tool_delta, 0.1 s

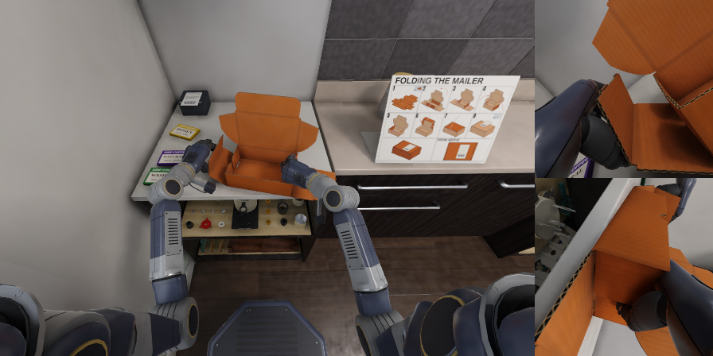R 89 511 469, 8 43 90, -99 -7 12, 0, tips 15 46 121, 22 58 126, 2 55 127, -11 40 117, -28 50 109. L -196 507 504, 15 78 61, -19 62 -76, 56, tips 15 -11 124, 21 -81 125, 4 -81 125, -13 -82 122, -26 -82 111. Base. Camera 554, 0 77 63, 100 0 0

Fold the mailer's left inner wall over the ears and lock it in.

R513499513500499497500t505527484i497475489m502487493r498507504l500501500 L524494495506504505493t500491499i500505500m500502500r500502500l499500498 B500500500
